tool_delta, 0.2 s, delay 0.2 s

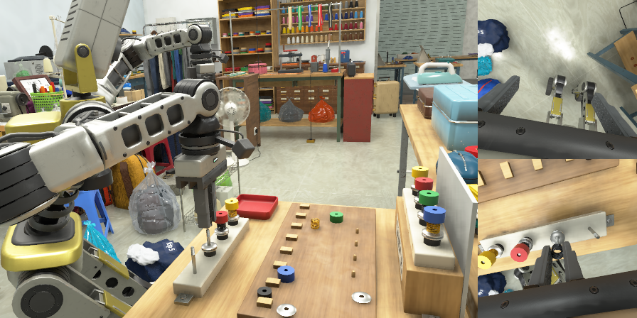R -72 284 632, 0 100 0, -32 0 -95, 17. L -119 165 1263, 0 100 0, 38 0 -92, 110. Base. Camera 377, -2 27 96, 100 6 0

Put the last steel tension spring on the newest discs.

R500500504500500500483 B500500500
